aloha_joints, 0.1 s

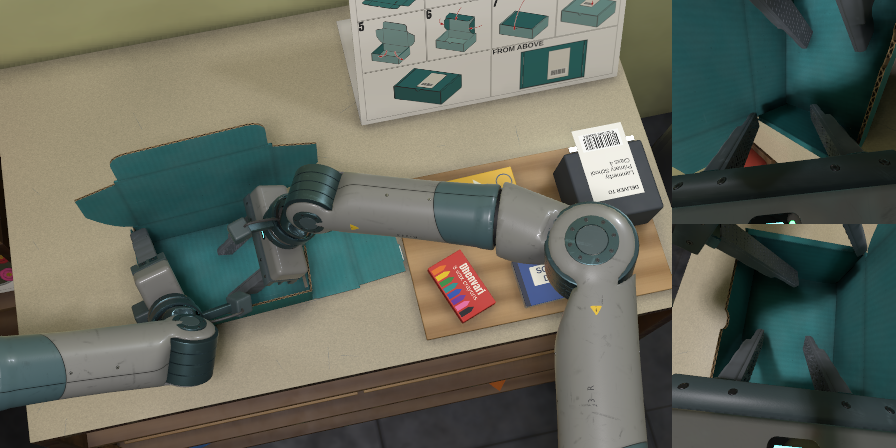R joints 90 21 -103 87 -73 51 -33, 642 57 19, -2 51 -86, 100 3 0, 61. L joints 107 27 -124 121 -134 77 30, 668 164 62, 68 17 -71, -69 -17 -70, 80. Torso joints 584. Base. Camera 255 -6 1324, 31 -7 -95, -22 -97 0
[1.868, 0.469, -2.173, 2.104, -2.342, 1.349, 0.524, 0.62, 1.577, 0.362, -1.791, 1.521, -1.269, 0.885, -0.575, 0.48, 0.584, 0.000, 0.000, 0.000]

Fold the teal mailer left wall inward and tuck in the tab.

[1.869, 0.467, -2.173, 2.097, -2.335, 1.345, 0.515, 0.62, 1.563, 0.353, -1.804, 1.510, -1.283, 0.880, -0.581, 0.48, 0.583, 0.000, 0.000, 0.000]
